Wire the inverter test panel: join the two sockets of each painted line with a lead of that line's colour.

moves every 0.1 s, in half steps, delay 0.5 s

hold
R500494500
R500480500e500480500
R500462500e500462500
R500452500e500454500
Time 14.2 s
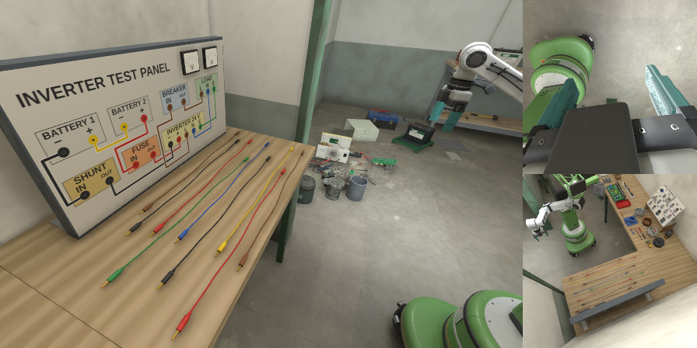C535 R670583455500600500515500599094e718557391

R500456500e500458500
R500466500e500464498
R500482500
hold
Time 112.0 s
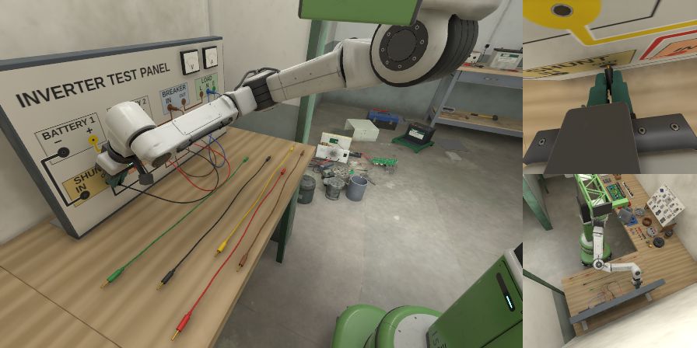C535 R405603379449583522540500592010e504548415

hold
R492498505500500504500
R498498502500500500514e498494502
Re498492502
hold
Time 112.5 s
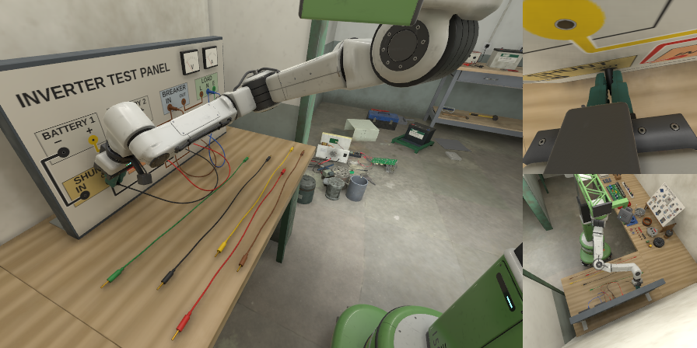C535 R404603379448583523540500591010e504548414

hold
R502500498
hold
R504496500
R512484497
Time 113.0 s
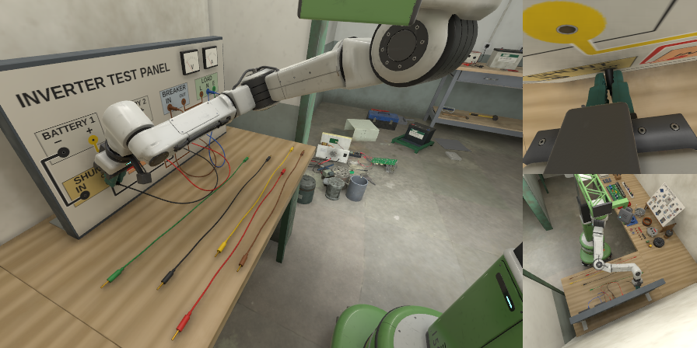C535 R403603379449583523540500591021e503547415

R522464494500502500500
R534442501500508500500e510478521
R545428514500518500500e514474527
R558430541500528500500e527480532
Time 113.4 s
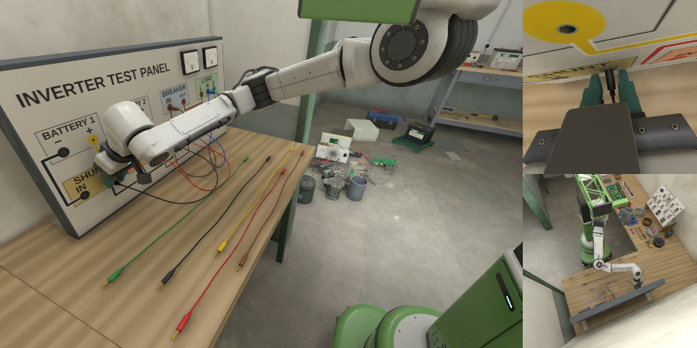C535 R404603379449583523540500591024e504547415

R568442566500534500500e541488537
R573458582500536500500e552494540
R576470588500536500500e560500539
R578480590500534500500e566504539
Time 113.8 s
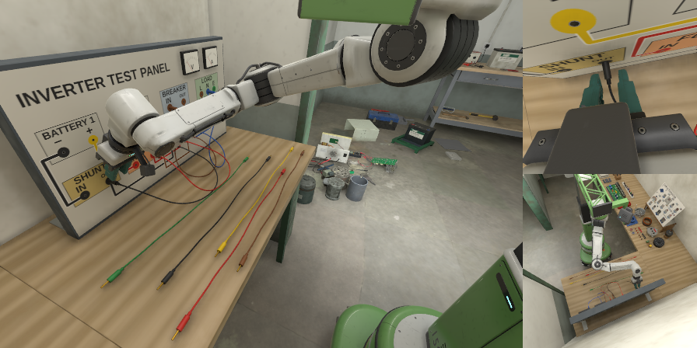C535 R411592380450582526546500589024e506544419

R580486592500534498500e569504536
R582492589500532498500e573506532
R582496587500530500500e577508528
R582502587500530500500e578510523
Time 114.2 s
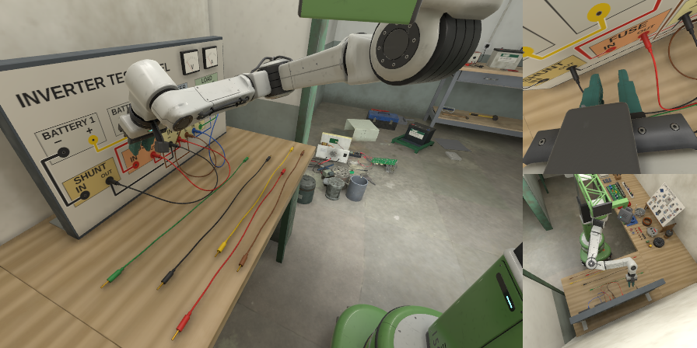C535 R425582395457582537566500575024e517542427

R582504587500530498500e578508519
R584506585500530498500e578508515
R583510583502530500500e579510511
R583516581502532500500e579512507
